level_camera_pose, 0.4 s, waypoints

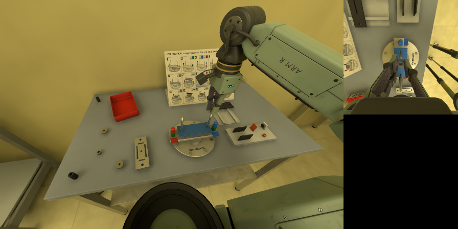R 154 296 323, 0 100 0, 16 0 -99, 15. Base. Head 2 45. Camera 1329, 0 71 70, 100 0 0
R539574331500600500516500401015 B500500500 E500500

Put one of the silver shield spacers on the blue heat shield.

R539580331501600500516500401012
